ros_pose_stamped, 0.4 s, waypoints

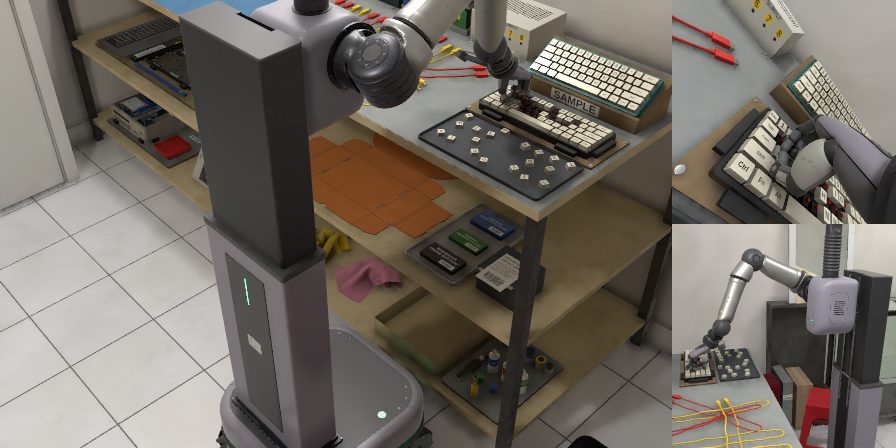R 559 -66 24, 2 0 -100, 100 -7 2, 0, tips 14 33 87, 16 45 88, 6 37 60, -9 34 53. Base. Camera -784 -1043 976, 50 60 -62, 75 -66 -4
pose: {position: {x: 0.5587, y: -0.0664, z: 0.0242}, orientation: {x: 0.733, y: 0.680, z: 0.007, w: 0.005}}
gripper: {position: 0.0000}
thumb: {thumb_x: 0.0144, thumb_y: 0.0329, thumb_z: 0.0866}
index: {index_x: 0.0162, index_y: 0.0453, index_z: 0.0875}
middle: {middle_x: 0.0056, middle_y: 0.0368, middle_z: 0.0598}
ring: {ring_x: -0.0085, ring_y: 0.0337, ring_z: 0.0534}
base: {forward: 0.0000, left: 0.0000, turn_left: 0.000}

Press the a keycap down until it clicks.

pose: {position: {x: 0.5567, y: -0.0663, z: 0.0284}, orientation: {x: 0.732, y: 0.682, z: -0.001, w: -0.001}}
gripper: {position: 0.0066}
thumb: {thumb_x: 0.0144, thumb_y: 0.0245, thumb_z: 0.0907}
index: {index_x: 0.0142, index_y: 0.0545, index_z: 0.0917}
middle: {middle_x: 0.0057, middle_y: 0.0368, middle_z: 0.0619}
ring: {ring_x: -0.0085, ring_y: 0.0337, ring_z: 0.0550}
